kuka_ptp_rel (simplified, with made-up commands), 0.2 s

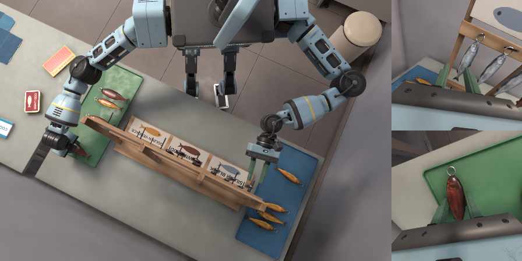R joints 55 60 -24 51 64 -82 -80, 437 -680 22, 0 0 -100, -83 55 0, 40. L joints 108 41 -93 114 3 -53 -85, 637 100 325, 93 -32 -19, -30 -95 13, 35. Torso joints 431. Base. Camera 658 -124 1447, -18 1 -98, 6 100 0

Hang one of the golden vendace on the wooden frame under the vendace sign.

R: PTP_REL {A1 -4.71, A2 3.72, A3 1.46, A4 8.60, A5 0.59, A6 0.77, A7 3.82}
R: GRIP(38.0)
L: PTP_REL {A1 0.80, A2 -0.23, A3 0.29, A4 0.21, A5 7.83, A6 -4.84, A7 0.19}
L: GRIP(42.0)
